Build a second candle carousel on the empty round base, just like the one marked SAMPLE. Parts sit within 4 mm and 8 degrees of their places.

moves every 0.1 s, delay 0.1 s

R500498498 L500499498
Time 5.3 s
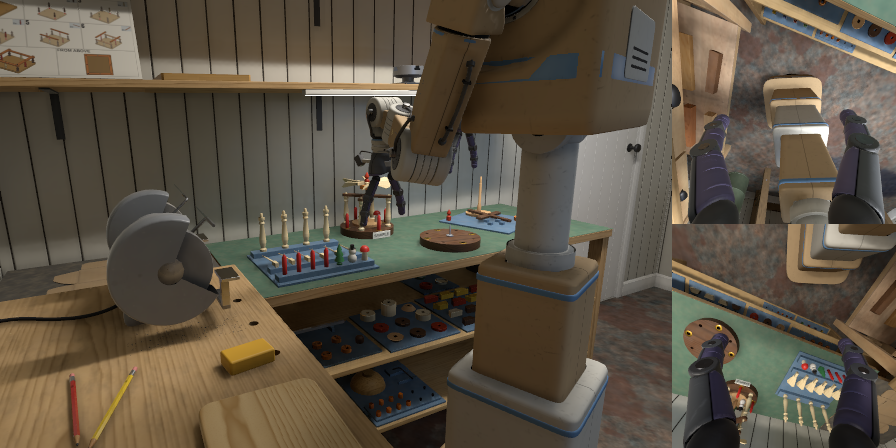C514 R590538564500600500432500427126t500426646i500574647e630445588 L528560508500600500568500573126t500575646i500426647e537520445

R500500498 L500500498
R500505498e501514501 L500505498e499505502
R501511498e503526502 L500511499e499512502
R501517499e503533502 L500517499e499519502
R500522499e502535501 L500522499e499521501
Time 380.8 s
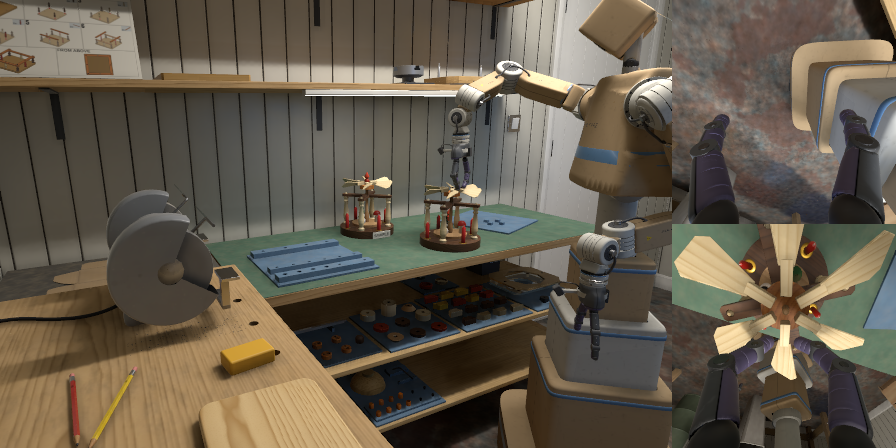C514 R613563645505600496572499569022t500480646i500519646e657470668 L655640503500600500525500597126t500575646i500426647e718562500

R519469505498516498500
R531480510498520498500
R542493515497524498500
R547506517496527498500
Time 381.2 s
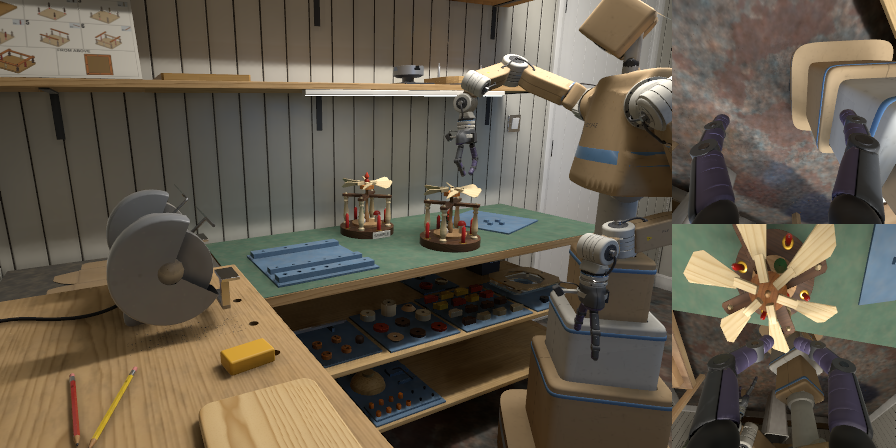C514 R622553648506600492586499550022t500480646i500519646e667467679 L655640503500600500525500597126t500575646i500426647e718562500

R549514518495529498500
R548520519495531498500
R545523522495533499500e548524539
R540524527495533499500
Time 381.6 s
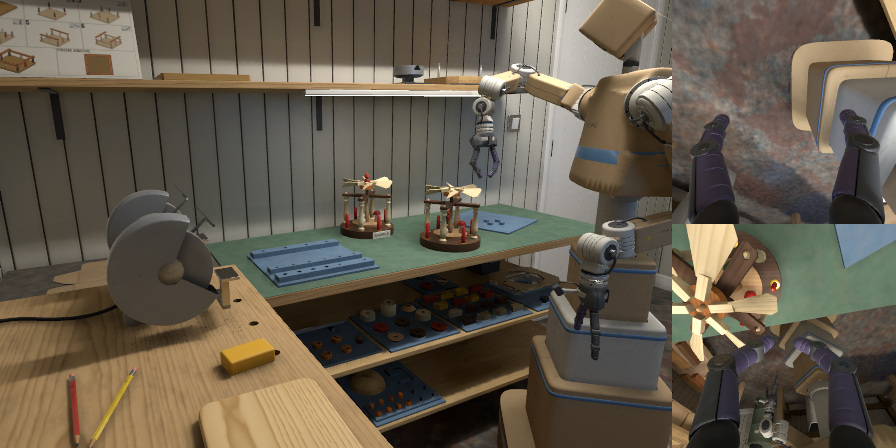C514 R641559655502599484599500510022t500480646i500519646e685476697 L655640503500600500524500597126t500575646i500426647e718562501

R534524532495533500500
R526524538496534501500
R516523541496533501500
R507522544496534502500
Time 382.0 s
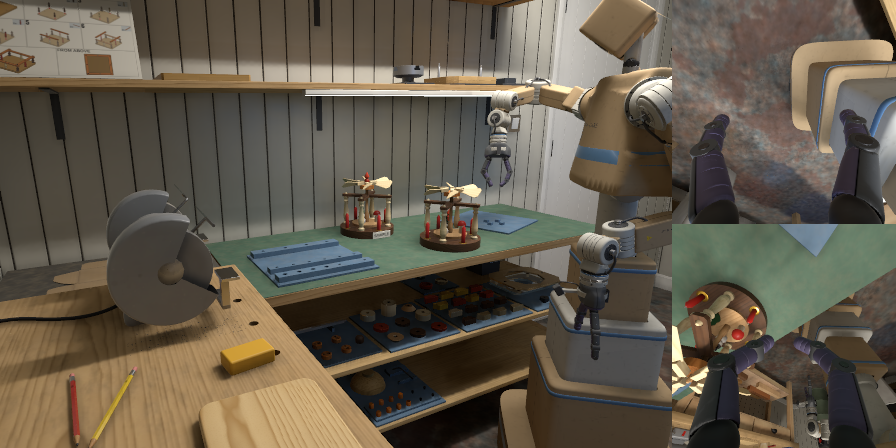C514 R653570670492597478593500463022t500480646i500519646e708488707 L655640504500600500524500597126t500575646i500426647e718562501

R500520546497534503500
R495517547497534503500
R490515547498533504500
R486515547499533504500
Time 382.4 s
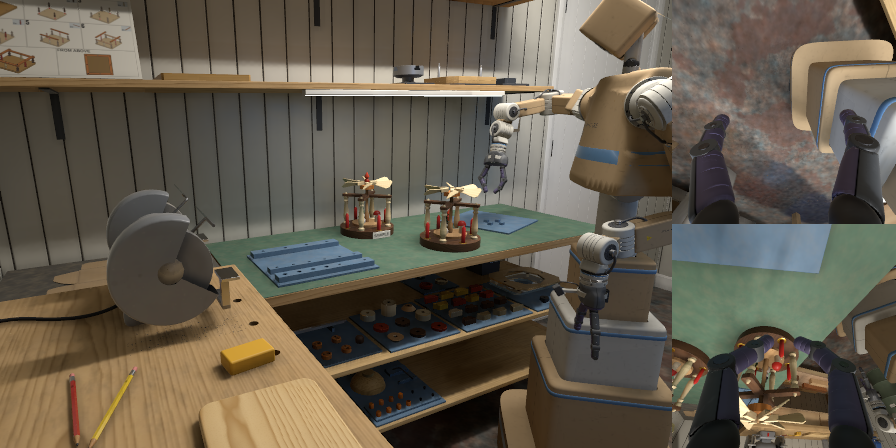C514 R653578689478595479565498424022t500480646i500519646e720496708 L655640503500600500524500597126t500575646i500426647e718562501

R483515546499533504500
R481515546499532505500
R480515546500531505500
R480516544501529505500
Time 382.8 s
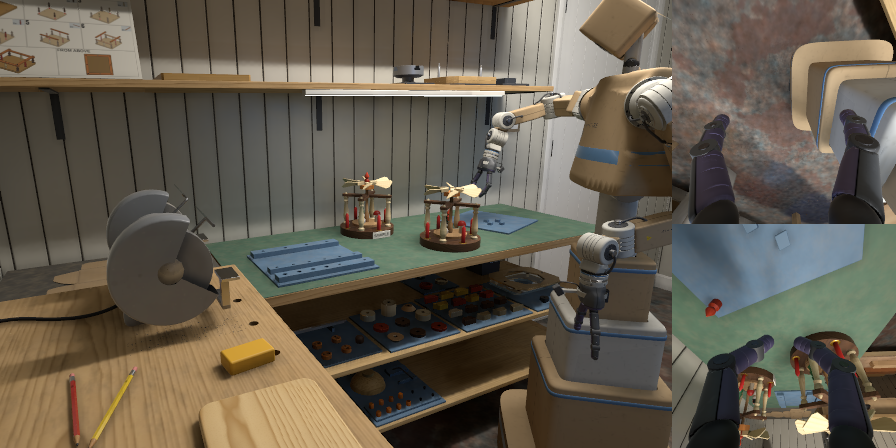C514 R646585709466593490525499403022t500480646i500519646e719498708 L655640503500600500525500597126t500575646i500426647e718562501

R478519543501529505500
R478521539502525505500
R478523535502521504500
R481520525502514503500
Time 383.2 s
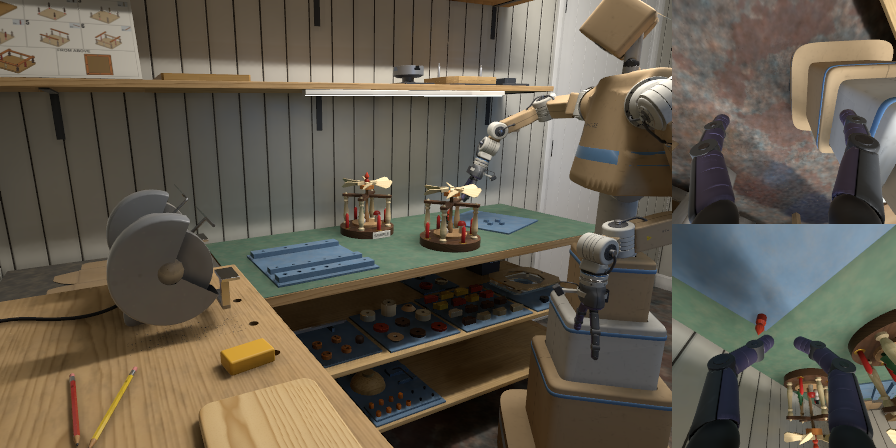C514 R638594727460591505486500401022t500480646i500519646e708500708 L655640503500600500525500597126t500575646i500426647e718562501

R485516515
R490510507501502501500
R495504501
hold
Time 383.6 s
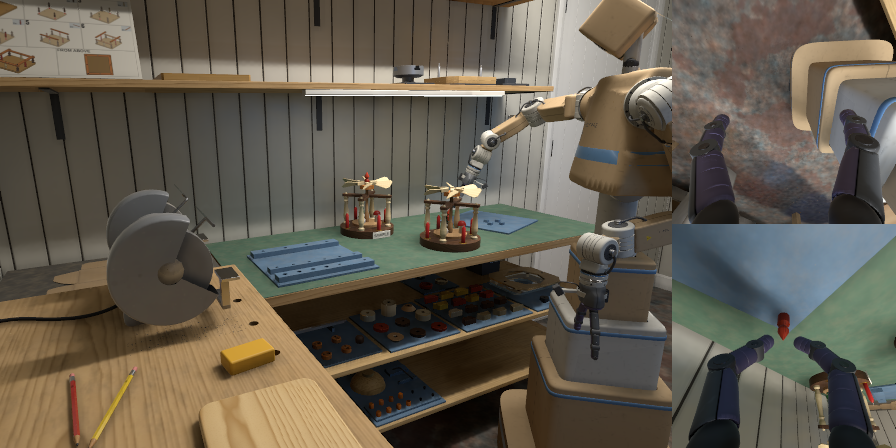C514 R633601734459591510477500403022t500480646i500519646e702504707 L655640503500600500525500597126t500575646i500426647e718562501

hold
hold
hold
hold
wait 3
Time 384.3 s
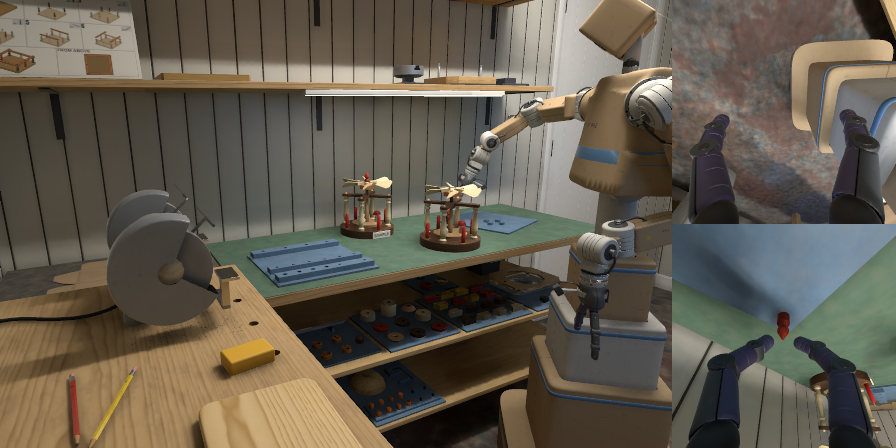C514 R632601734459591510477500403022t500480646i500519646e702504707 L655640503500600500525500597126t500575646i500426647e718562501

hold
hold
R500497498
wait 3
R499503500t500497500i500503501
R496508501
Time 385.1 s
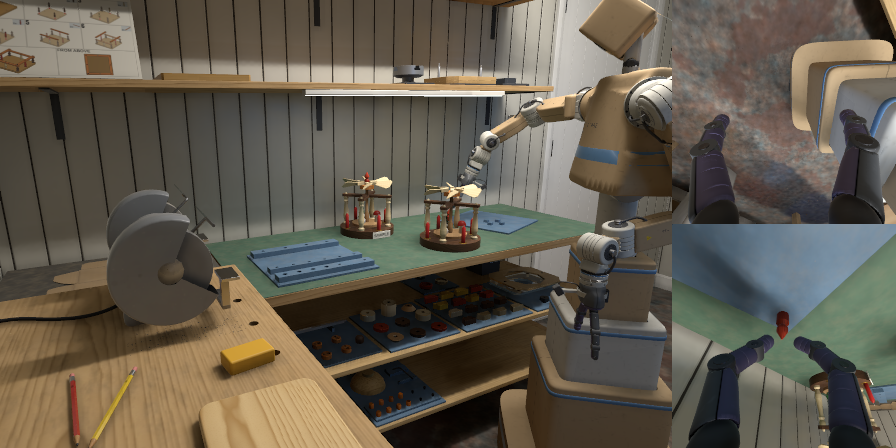C514 R632602734459591510477500403023t500480646i500519646e701504706 L655640503500600500525500597126t500575646i500426647e718562501

R493514501i500503500
R492516502
R493514501
R495510500
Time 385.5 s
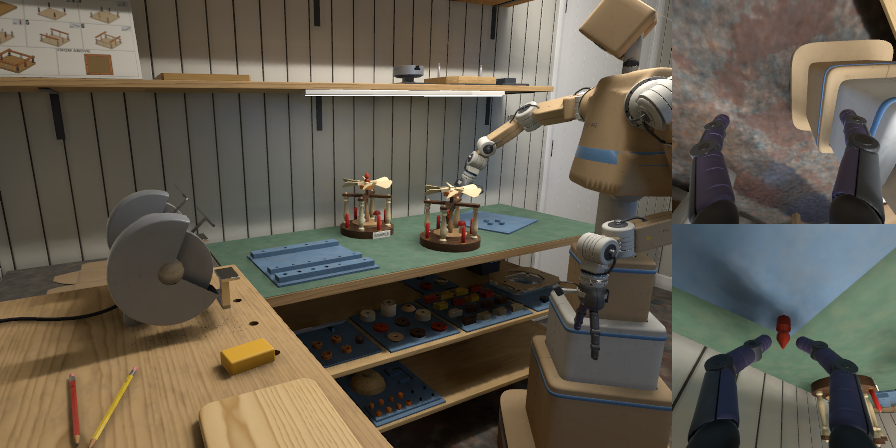C514 R629608735459591510477500403028t500477646i500522646e695509704 L655640503500600500525500597126t500575646i500426647e718562501

R498504499
hold
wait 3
R500499499t500506500i500496500
R500499500
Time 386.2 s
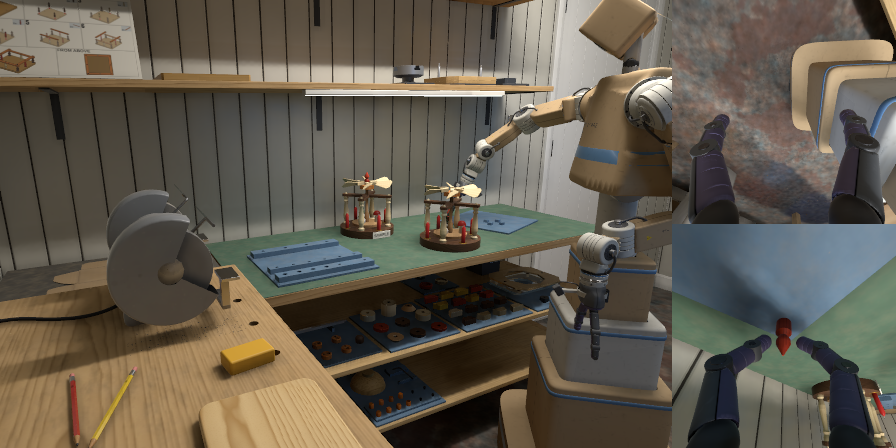C514 R628610735459591510477500403028t500477646i500522646e694510704 L655640503500600500524500597126t500575646i500426647e718562501

Rt500506500i500496500
Rt500506500i500496500
Rt500506500i500496500
Rt500506500i500496500
